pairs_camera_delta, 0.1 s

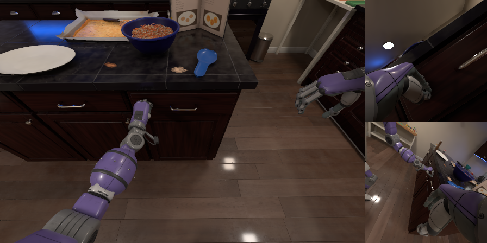R 378 -29 432, 0 62 78, -94 -26 21, 48, tips 15 15 125, 21 77 126, 4 78 126, -13 78 122. L -157 -66 711, 4 -24 97, -3 97 24, 0, tips 15 -42 123, 21 -52 125, 4 -49 123, -13 -51 121. Base. Head 0 52. Camera 1318, 0 -62 -78

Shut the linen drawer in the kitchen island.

R: position x=+0 y=+0 z=+0 grip=-1 thumb thumb_x=+0 thumb_y=+0 thumb_z=+0 index index_x=+0 index_y=+0 index_z=+0 middle middle_x=+0 middle_y=+0 middle_z=+0 ring ring_x=+0 ring_y=+0 ring_z=+0 | L: position x=+1 y=+0 z=+1 rotation rx=-0.2 ry=+0.1 rz=+0.1 grip=+1 thumb thumb_x=+1 thumb_y=-3 thumb_z=-1 index index_x=+0 index_y=+3 index_z=-1 middle middle_x=+0 middle_y=-2 middle_z=+1 ring ring_x=+0 ring_y=-1 ring_z=+1 | base forward=+0 left=+0 turn_left=+0.0
